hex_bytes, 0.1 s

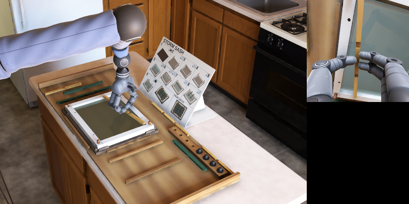R -128 1094 1623, 0 100 0, -75 0 -66, 5, tips 0 -15 159, 15 12 160, -15 12 160. Base. Camera 1150, 0 54 84, 100 -1 0

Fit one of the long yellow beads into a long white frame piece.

8027BF81E80A7FE87CFFF800800800800800800800800800800800800
